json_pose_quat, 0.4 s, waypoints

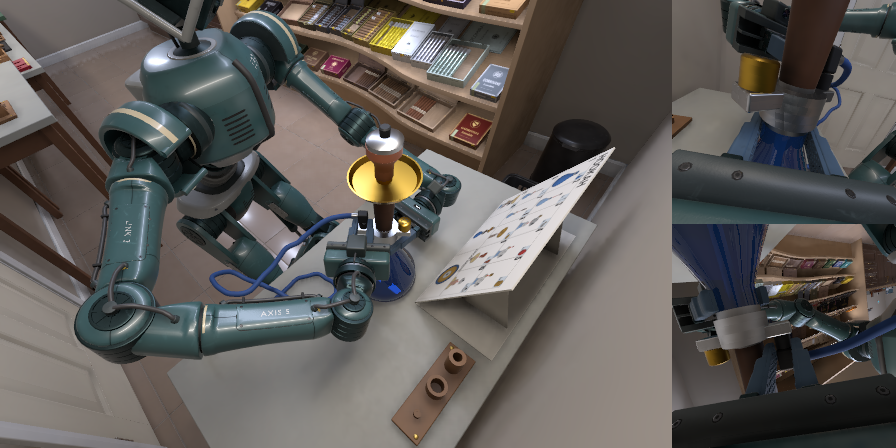R 429 -153 226, -23 95 -21, -97 -23 -1, 19. L 464 -131 160, -48 -88 0, -88 48 0, 48. Base. Camera 575 -519 722, -31 55 -77, 93 36 -11
{"right": {"position": [0.429, -0.153, 0.226], "rotation": [0.391, -0.613, 0.480, 0.491], "gripper": 0.019}, "left": {"position": [0.464, -0.131, 0.160], "rotation": [0.608, 0.362, -0.609, 0.358], "gripper": 0.048}, "base": [0.000, 0.000, 0.000]}

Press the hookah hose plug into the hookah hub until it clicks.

{"right": {"position": [0.430, -0.152, 0.216], "rotation": [0.382, -0.617, 0.491, 0.482], "gripper": 0.000}, "left": {"position": [0.464, -0.130, 0.160], "rotation": [0.609, 0.358, -0.610, 0.359], "gripper": 0.038}}
